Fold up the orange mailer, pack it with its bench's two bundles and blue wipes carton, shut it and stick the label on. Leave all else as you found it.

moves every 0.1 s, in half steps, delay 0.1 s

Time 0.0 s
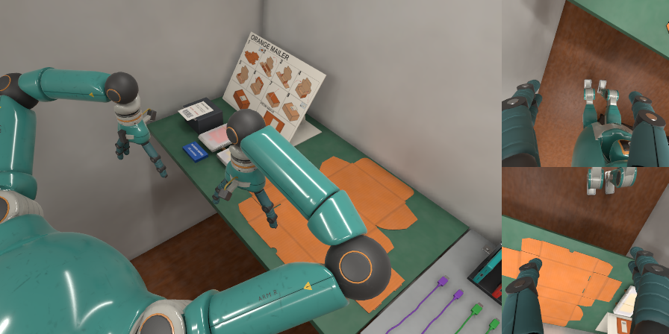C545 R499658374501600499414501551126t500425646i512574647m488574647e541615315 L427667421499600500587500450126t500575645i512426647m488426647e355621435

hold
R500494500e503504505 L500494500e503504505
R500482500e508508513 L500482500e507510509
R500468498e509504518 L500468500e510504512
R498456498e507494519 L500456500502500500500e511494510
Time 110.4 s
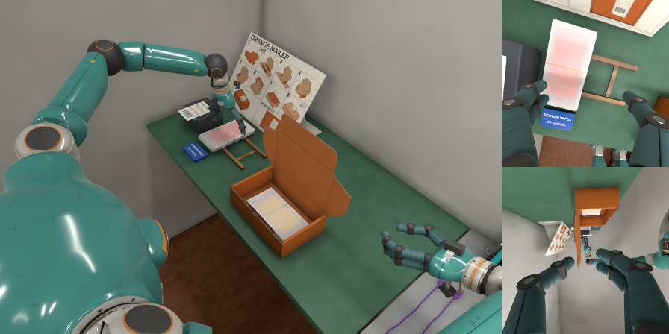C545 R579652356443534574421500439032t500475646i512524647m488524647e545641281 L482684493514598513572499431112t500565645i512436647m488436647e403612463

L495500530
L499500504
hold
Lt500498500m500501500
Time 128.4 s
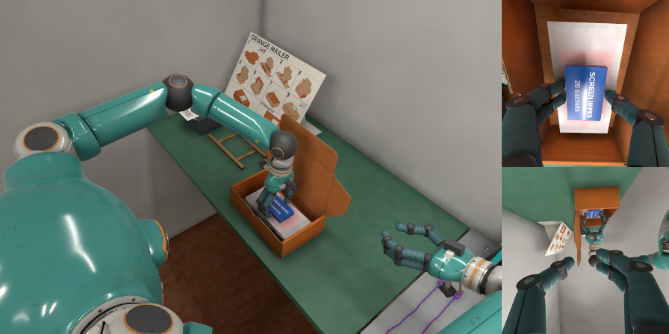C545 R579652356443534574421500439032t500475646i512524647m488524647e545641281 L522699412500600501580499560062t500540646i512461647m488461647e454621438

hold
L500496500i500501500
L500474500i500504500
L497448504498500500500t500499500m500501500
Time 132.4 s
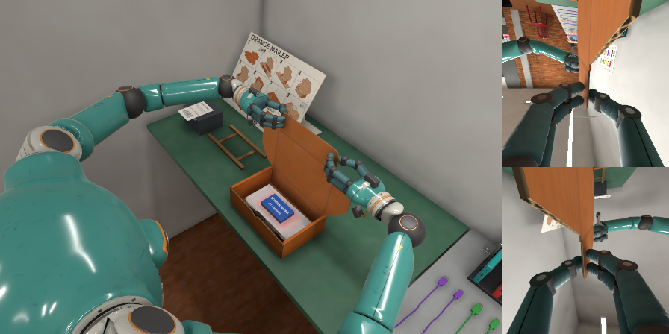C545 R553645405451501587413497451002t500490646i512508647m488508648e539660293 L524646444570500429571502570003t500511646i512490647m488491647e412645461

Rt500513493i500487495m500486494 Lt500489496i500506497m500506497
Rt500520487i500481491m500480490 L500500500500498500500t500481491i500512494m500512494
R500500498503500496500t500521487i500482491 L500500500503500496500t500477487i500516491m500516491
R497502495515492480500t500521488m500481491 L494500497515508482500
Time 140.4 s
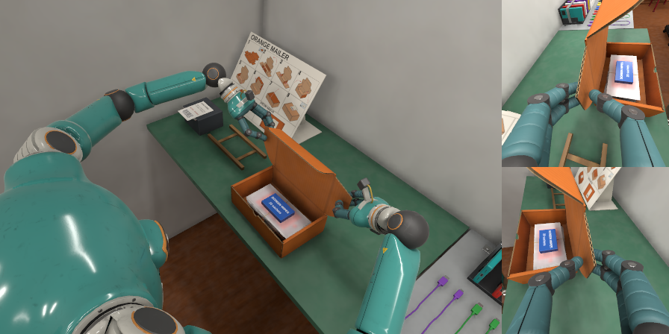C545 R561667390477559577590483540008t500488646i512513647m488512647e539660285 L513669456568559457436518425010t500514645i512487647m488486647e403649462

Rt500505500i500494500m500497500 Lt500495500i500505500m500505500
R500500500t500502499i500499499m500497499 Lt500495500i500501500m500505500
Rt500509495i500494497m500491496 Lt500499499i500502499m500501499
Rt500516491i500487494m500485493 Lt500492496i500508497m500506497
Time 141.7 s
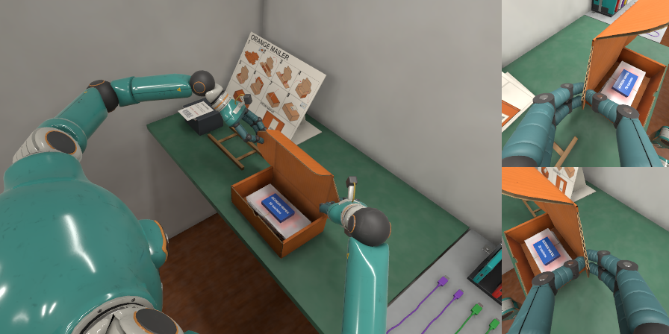C545 R554668388501566575600500498000t500493645i512507645m488508647e538661278 L509669450573566479473500404000t500506644i512493646m488491646e392641464

R463504514503546529500 L504508462471456503500
R467506517506546527500e488532526 L508510463472456499500
R469508519510546526500e483540532 L510510463472454498500
R471508520512546524500e480540535 L511512467474454496500t500480489i500513494
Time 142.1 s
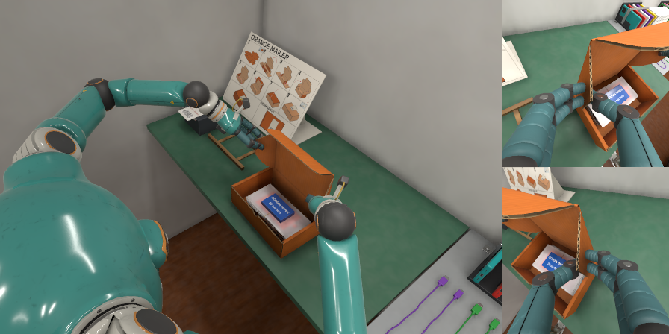C545 R548668389513566574593518468000t500493645i512507645m488508647e537665281 L508669444575565490503482402000t500507645i512494645m488492646e392641464

R472508520511544522500e479538539 L513512470477458494500
R481508517508526513500t500522488i500489496 L511510482484474497500
R490506511503508507500 L508508491492492501500
R493506507 Lt500478488i500512496m500516493
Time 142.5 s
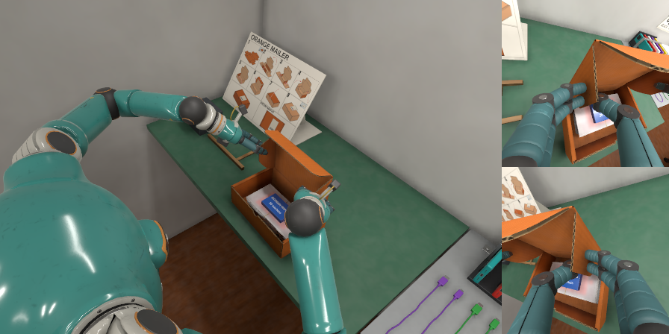C545 R543668392529562573573535441000t500491646i512507645m488508647e533672287 L510669438578562506534465413000t500509646i512494645m488492646e396648462

hold
R495506505501494504500t500519490i500490497m500483493 L505508497496504499500t500481490i500510497m500514494
R502506498498474498500t500508496i500496499m500493497 L501510506502524500500t500492497i500504499m500506498
R514508488496450489500t500499500i500501500m500501500 L493510519512550502500t500501500i500500499m500501500
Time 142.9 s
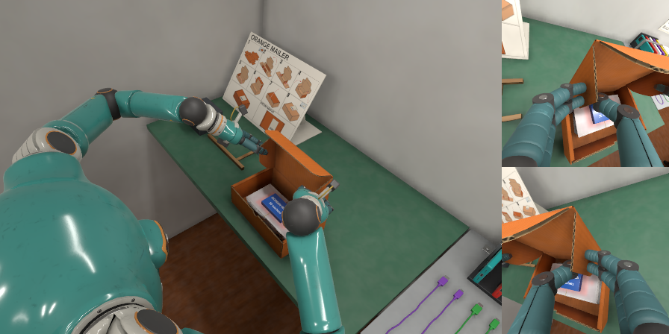C545 R543668393530562573572535440000t500491646i512507645m488509647e533672287 L510669438578562506534465413000t500509646i512494645m488492646e396648462

R521506485497438483500t500498500i500501500m500502500 L492508527518560501500t500502500i500499500m500498500e462448508
R527502484497440479500t500498499i500503500m500504500 L495506534523558498500t500502499i500497500m500496500e477458506
R526492476499448480500t500500499i500501500m500501500 L487492532521550493500t500499499i500499500m500498500
R513474458503460482500t500497500i500504500m500504500 L464472525518540491500t500503499i500496500m500496500
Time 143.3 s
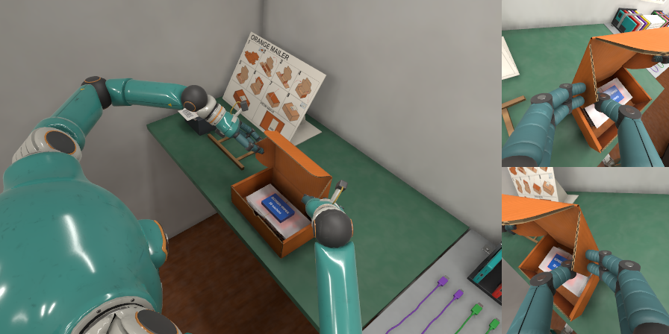C545 R546669389508562578594522473004t500489646i512508645m488510647e536666277 L508670442576563484498478402003t500512646i512492645m488491646e389639464

R502458448503480492500t500492500i500509501m500507500 L448456518507520497500t500508500i500492501m500492500
R502464450493506515500t500485500i500517501m500514500 L451464514488494512500t500515500i500484501m500486500
R510474461483526532500t500494500i500508501m500506500 L467476519474474524500t500506500i500492501m500493501
R518486479475538541500t500490500i500512501m500510500 L484488524466462533500t500510500i500488501m500490501
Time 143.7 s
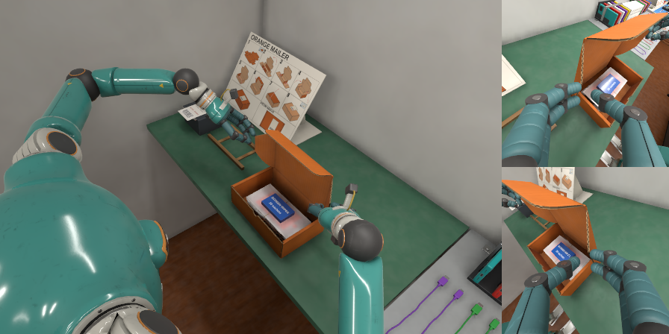C545 R548662379498563578597520486020t500481646i512517646m488518647e537660268 L498663447574563475484481403019t500519646i512484646m488483646e381632464

R520494487472542546500t500495500i500506501m500505500 L494496525463458539500t500505500i500493501
R522498489472544546500t500491500i500509501m500509500 L496496524463458541500t500508500i500491500m500492500
R520498489473542544500t500495500i500504500m500505500 L496496524465458539500i500495500
R522496489472544546500t500494500i500505500m500507500 L496496524465456539500t500506500i500494500m500494500
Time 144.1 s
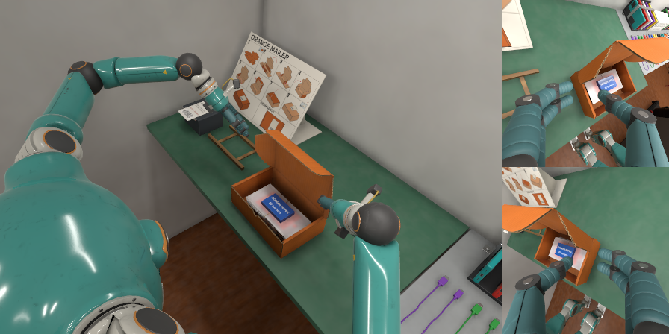C545 R552660375497576565577543453038t500472646i512528647m488527647e541652272 L495661452561576477521457412038t500528646i512473647m488473647e386628464

R521500495472542546500t500495500i500504500m500505500 L500500522465456539500t500506500i500495500m500494500
R520504503473542544500t500495500i500505500m500505500 L509504520463458539500t500505500i500495500m500494500
R521512524473542542500t500496500i500505500m500505500e507486568 L530512515465460539500t500504500i500496500m500495500
R517526555473540542500 L558524503466460537500i500497500
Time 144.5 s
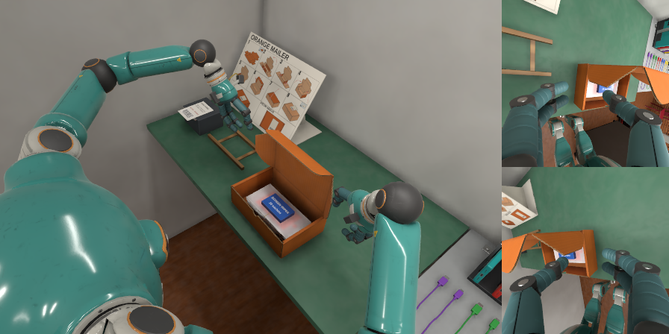C545 R556660373487585550539551423051t500465646i512533647m488533647e544646281 L495661457545585473561449440052t500535646i512466647m488466647e396626465

R516538579476536539500t500498500 L582536493470462534500t500502500i500497500
R514542591478534537500 L593542489473466532500i500498500
R508532574483528528500 L575532490478474523500
R504516537492514513500 L537516494490486511500
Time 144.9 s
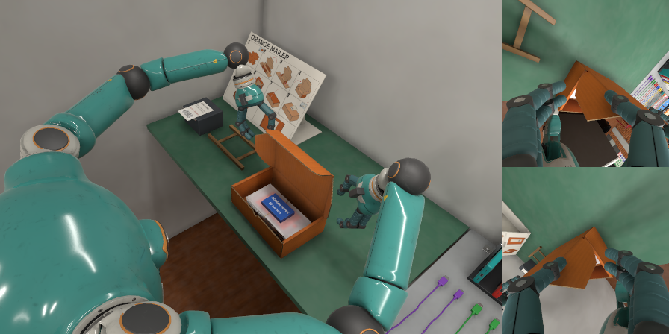C545 R560667388472588540500541409057t500463646i512536647m488537647e543644304 L511668456530588463587459472057t500538646i512463647m488464647e422629460

R501504508
hold
R500500498500500498500
L502502502500500500500
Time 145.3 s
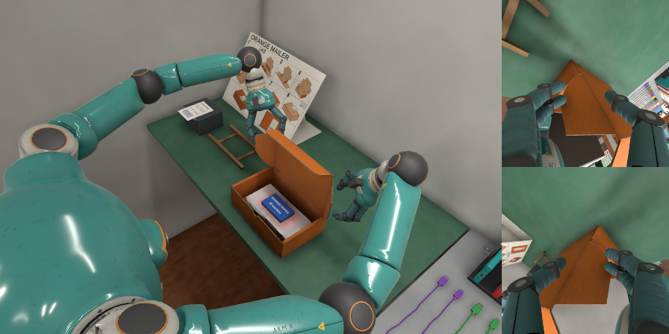C545 R560669393470587538492537408057t500462646i512537647m488537647e542642310 L515670455528588461590462480058t500538646i512463647m488464647e428629457

hold
R502500500
hold
hold
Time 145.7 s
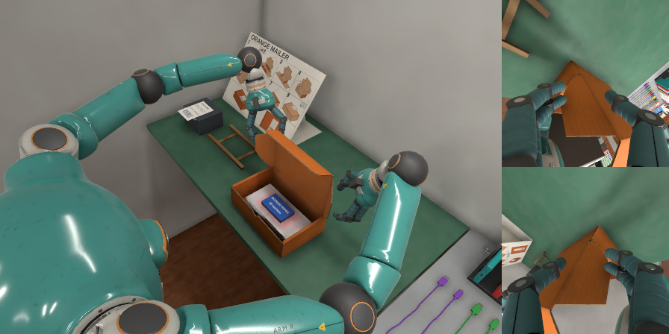C545 R561669393470588538492537408057t500462646i512537647m488537647e542642310 L516670455528588461590462480058t500538646i512463647m488464647e428629457

R468508499510492489500 L493508468508510487500
R435514500519484481500 L486516439512520476500
R437512504517496493500 L486514439501508480500
R454508511515508507500 L498508451488494488500
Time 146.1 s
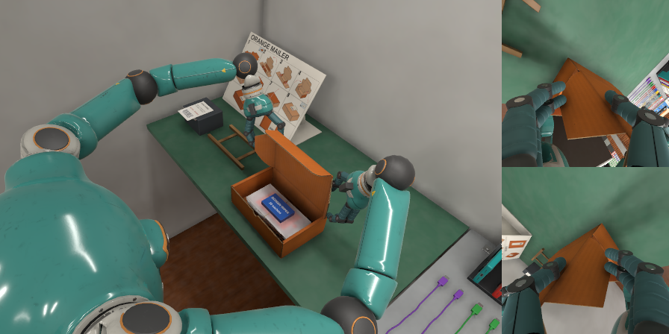C545 R554671393475587543501544410057t500462646i512537647m488537647e542648304 L514672448533587463585456471058t500538646i512463647m488463647e422632460

R463510516513506508500 L507510459487496492500
R465512519512496504500t500499499m500499499 L507512459494506489500
R468514511516484499500 L498516463497518481500
R469520501523474496500 L486524471498530473500
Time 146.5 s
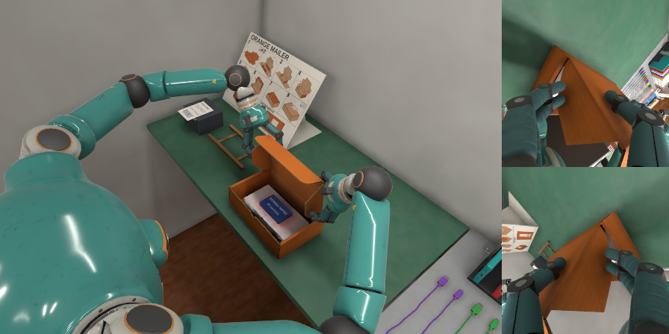C545 R545673396473581551497553415059t500462646i512537647m488539647e541654300 L515674438540581458581447474059t500538646i512463647m488461647e417636461

R475526490525466496500m500497500e484544475 L479530480497536471500m500502500
R480528485525466496500e483542477 L478534486496538473500
R484526485519470495500m500496500e489530482 L481534491496530477500
R486524486511476494500 L483530495497522479500t500499500m500502500
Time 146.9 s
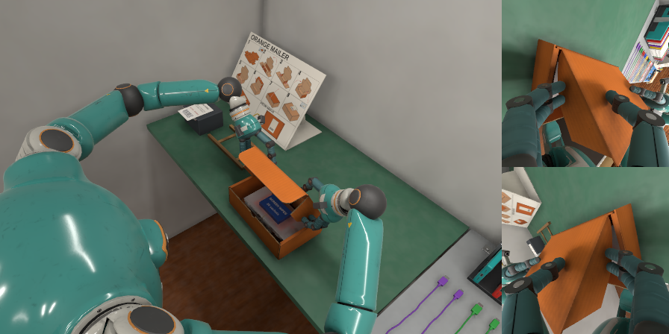C545 R539677395463573558518567428060t500461645i512537647m488539646e538662295 L511679434544571445560431458060t500539646i512463647m488462647e411644461

R488518488504484490500t500501501m500496500 L484528499499516480500m500502500
R489514490498488489500t500502501 L486526500497512481500t500498500m500502500
R493510495497494493500m500496500 L490516500498508489500
R498506500498498498500t500503500i500500499 L496510499t500497499
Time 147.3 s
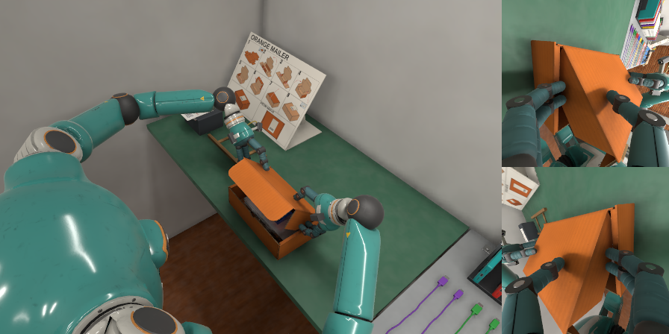C545 R536681392460572556531568434061t500460646i512537647m488538646e537665293 L508684433546564439544423453060t500540646i512463647m488463646e406651460

R500504500 Lt500497499
Li500496500m500499500
R500498498498502500500t500504500 Lt500497500i500496501
R509470479495508503500m500496500 L498510500i500495501m500498500
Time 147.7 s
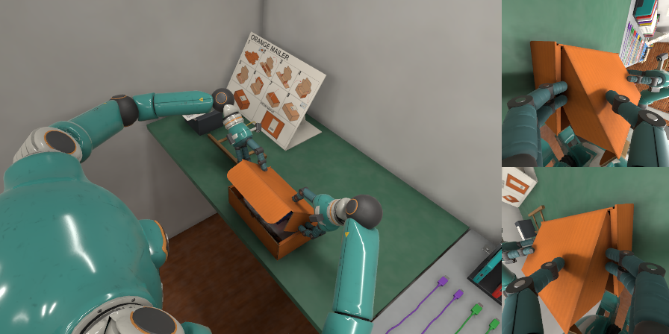C545 R536682392460574555534567434060t500460646i512537646m488538647e537665293 L507685433547562437541422453057t500539645i512466646m488465646e406652460

R517442460493518505500 L498514498i500494501m500497501
R506436462490532511500t500501499m500499500
R488442474485546516500t500499500i500500501m500502500 Lt500496500i500492501m500496501
R481446481483552518500t500498500
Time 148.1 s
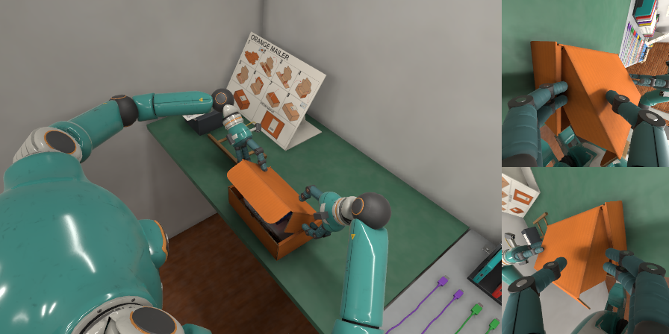C545 R537672385464575556521565427055t500464646i512537646m488535647e539660287 L507685433547562437540422453056t500539645i512466646m488465646e406652460

R479446480483552518500m500502500 Li500491501m500495501
R476448484483552518500e509474497
R471452493483550518500 Li500490501m500494501
R460462508483552518500 Li500490501m500494501
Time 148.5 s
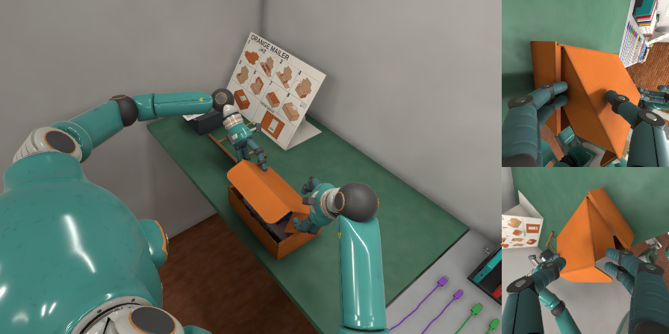C545 R532660381478578558482555419058t500462646i512537647m488537647e541654284 L507685433547562437540422453056t500539646i512466646m488465646e406652460

R450470522483552518500 Li500489501m500494501
R438482543483550519500
R430492558483550518500 Li500489501m500493501
R426500567485548516500 Li500488501
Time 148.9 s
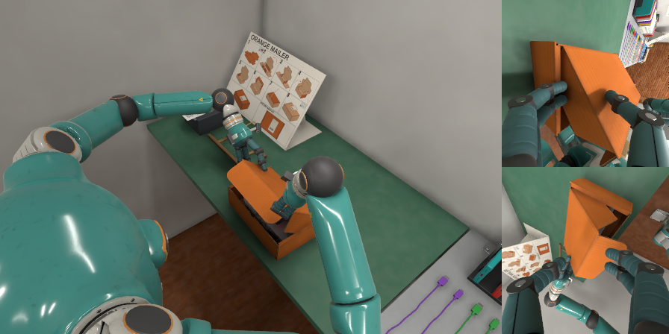C545 R522654386489583555445540427058t500462646i512537647m488537646e543648294 L507684433547562437540422453056t500538646i512465646m488464646e406652460

R430510570488542514500 L498516500m500493501
R448534569492526509500 Lm500493501
R467552566497510504500 Li500487501
R489554545500504502500 Lm500492501
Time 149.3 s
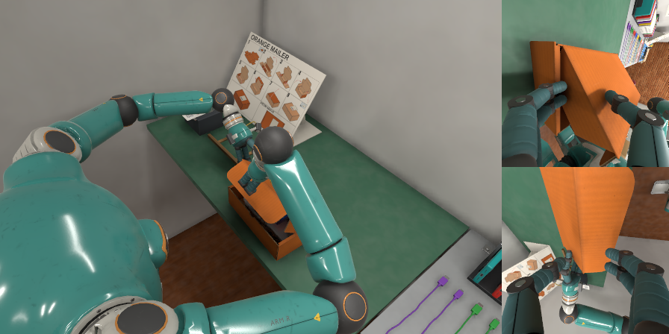C545 R508657401496587549422528444058t500462646i512537647m488537646e540645315 L507684433547562437540422453057t500538646i512465647m488464647e406652460

R509544520
R520538511500500502500 Li500486501
R524536514
R522534516497500504500 Li500486500
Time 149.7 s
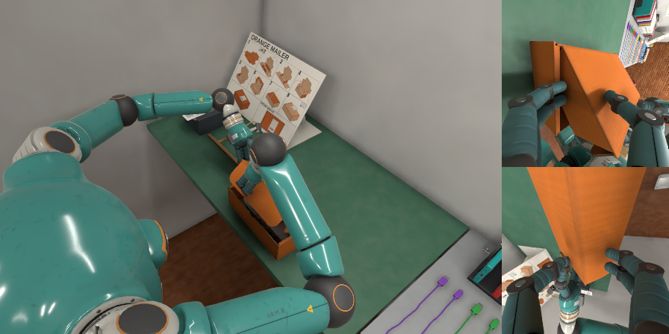C545 R508667407496587548421526445058t500462646i512538647m488537646e537650318 L507684433547562437540422453056t500537646i512464647m488464647e406652460

R520532515495500507500 Lm500492500
R518532513492500511500i500498500 Lt500499500
R516534511492500511500 Lt500503500i500484500m500490500
R509534506 L500516500t500504500i500483500m500489500
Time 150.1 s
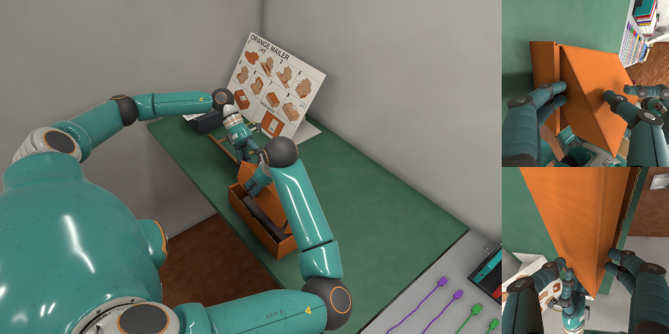C545 R511674410491589545419520444059t500462646i512540647m488537646e536652318 L507684433547562437540422452055t500536645i512464647m488464647e406652460

R500532500i500496499 L500514500t500505500i500482500m500488500
R493530495i500495499 L500514500i500481499m500487500
R491532492500500498500 L500514500t500504500i500480499m500486500
R489532492500500498500i500497500 Li500480499
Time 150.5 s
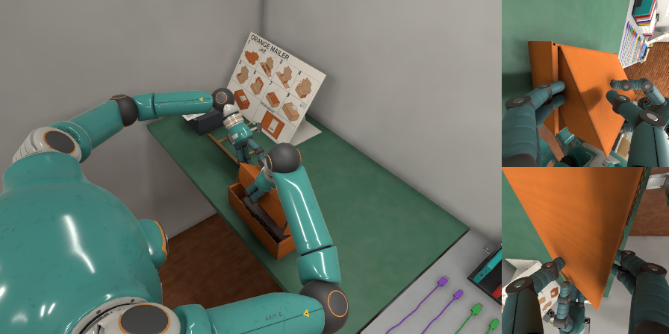C545 R512679410489589544419517444061t500461646i512540646m488538647e535655317 L507684432547562437540422452061t500540645i512462646m488461646e406652460

R489530492t500505500i500496500m500496500 L500516500i500480499m500487500
R489528490498500500500t500507500m500495500
R491524492 Li500481499
R493518495498500502500t500508499m500495499 L497518504
